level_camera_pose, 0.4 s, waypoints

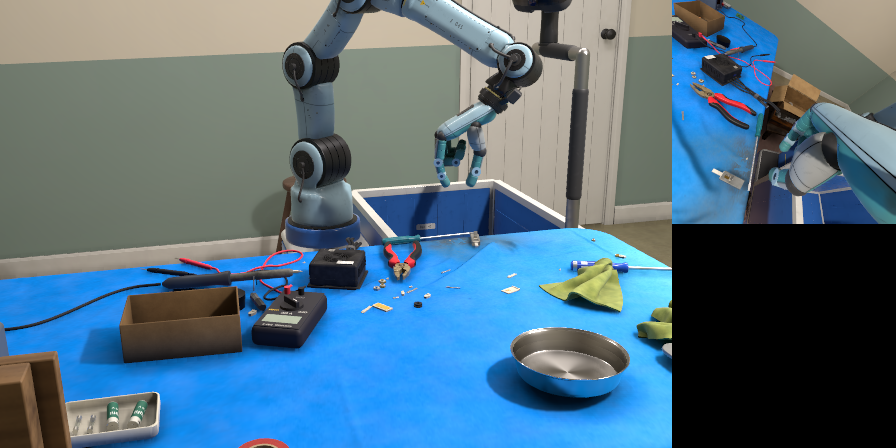R 244 374 1515, 0 100 -6, -99 0 10, 17, tips 18 31 148, 18 80 150, 7 52 88, -12 48 79, -26 46 71. Camera 497, -1 29 96, 100 3 0
R561593629500600494401500510017t500500500i500500500m500500500r500500500l500500500

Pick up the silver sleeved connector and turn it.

R566606628500600501401500510017m500500501r500500501
